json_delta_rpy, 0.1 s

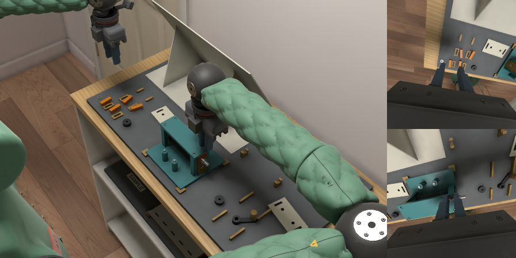R 590 25 119, 0 0 -100, 5 -100 0, 13. L 542 419 170, 0 0 -100, 5 -100 0, 30. Camera 108 -620 1033, 39 56 -73, 82 -57 -1

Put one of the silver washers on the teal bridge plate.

{"right": {"position": {"x": -0.2, "y": 1.0, "z": 0.9}, "rotation": {"roll": 0.2, "pitch": 0.0, "yaw": 0.0}, "grip": 0.21}, "left": {"position": {"x": 0.0, "y": -0.1, "z": 0.0}}}
